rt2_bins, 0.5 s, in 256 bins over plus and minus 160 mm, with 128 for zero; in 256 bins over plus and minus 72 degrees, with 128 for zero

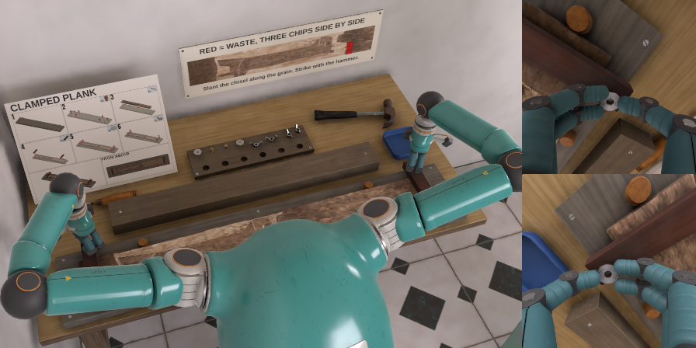R 362 -484 56, 0 0 -100, -86 52 0, 13, tips 0 -17 130, 12 13 131, -12 13 131. L 360 447 55, -1 1 -100, 87 50 0, 11, tips 0 17 130, 12 -8 131, -12 -12 131. Base. Camera -594 282 1376, 61 -19 -77, -30 -95 0

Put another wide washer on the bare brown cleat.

0 128 128 119 128 128 128 255 128 128 128 128 128 128 128 128 128 128 128 119 128 128 128 255 128 128 128 128 128 128 128 128 128 128 128 128
